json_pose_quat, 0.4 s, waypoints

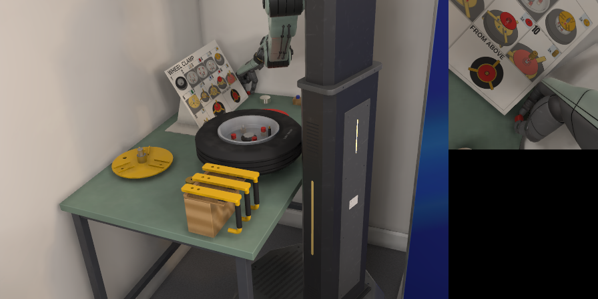R 662 -417 760, 5 -14 -99, 94 33 0, 5, tips 20 39 148, 22 71 150, 8 54 78, -13 51 70. Base. Camera -895 1158 1647, 66 -59 -47, -70 -71 -8
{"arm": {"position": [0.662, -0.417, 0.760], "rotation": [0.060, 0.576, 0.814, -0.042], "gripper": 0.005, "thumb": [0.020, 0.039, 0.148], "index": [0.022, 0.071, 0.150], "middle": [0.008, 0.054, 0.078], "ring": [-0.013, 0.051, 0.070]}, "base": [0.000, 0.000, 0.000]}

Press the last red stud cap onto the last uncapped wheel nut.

{"arm": {"position": [0.649, -0.420, 0.765], "gripper": 0.000, "thumb": [0.020, 0.043, 0.147], "index": [0.022, 0.067, 0.149], "middle": [0.008, 0.053, 0.079]}}
